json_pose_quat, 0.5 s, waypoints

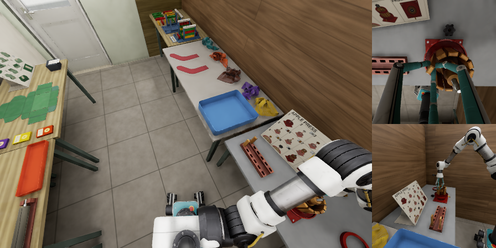R 172 -735 175, 1 0 -100, -99 17 -1, 5, tips 0 -17 199, 2 2 198, -6 2 198. Base. Camera 115 -13 1047, 52 -1 -85, -3 -100 -1
{"arm": {"position": [0.172, -0.735, 0.175], "rotation": [0.002, -0.645, 0.764, -0.002], "gripper": 0.005, "thumb": [0.000, -0.017, 0.199], "index": [0.002, 0.002, 0.198], "middle": [-0.006, 0.002, 0.198]}, "base": [0.000, 0.000, 0.000]}

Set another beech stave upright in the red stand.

{"arm": {"position": [0.172, -0.735, 0.174], "gripper": 0.006, "thumb": [0.000, 0.002, 0.192], "index": [-0.006, -0.013, 0.192], "middle": [0.001, -0.011, 0.193]}}
